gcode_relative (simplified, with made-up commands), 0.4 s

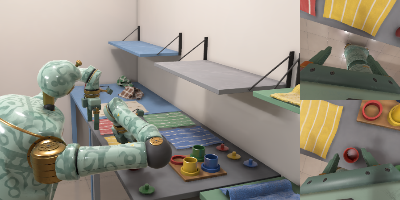R 507 -16 860, 41 21 -89, 42 -91 -2, 69. L 399 210 913, 0 0 -100, 0 -100 0, 110. Base. Camera 66 -1205 1408, 38 89 -26, 92 -39 1

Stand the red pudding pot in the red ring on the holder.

T1 G91 G1 X-0.4 Y0.4 Z-4.7 A-0.4 B0.6 C0.0 S68.9
